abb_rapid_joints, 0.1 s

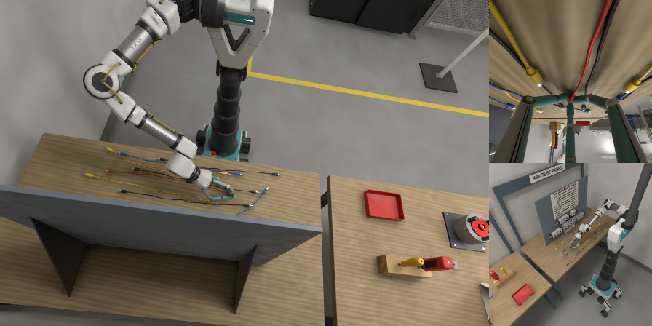R joints 76 33 -123 102 88 -8 -86, 497 69 816, 6 73 -68, -84 41 37, 11, tips 0 -9 199, 4 10 197, -13 7 199. Torso joints 462. Base. Camera 911 23 1964, -45 7 -89, -10 99 13
MoveAbsJ [76.2,33.1,-123.0,102.4,88.4,-8.1,-85.8], vmax, fine, tool0;
g_MoveTo 10.8;
Set_thumb [0.0,-9.3,199.4];
Set_index [3.9,10.1,197.1];
Set_middle [-13.3,7.4,199.0];
Set_torso [462.1];
Set_base [0.0,0.0,0.0];

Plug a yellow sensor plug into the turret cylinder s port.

MoveAbsJ [76.1,33.2,-123.1,102.6,87.4,-8.0,-85.0], vmax, fine, tool0;
g_MoveTo 9.8;
Set_thumb [0.0,7.0,193.3];
Set_index [-4.8,-11.5,189.5];
Set_middle [-12.9,7.1,198.8];
Set_base [0.0,0.1,0.0];
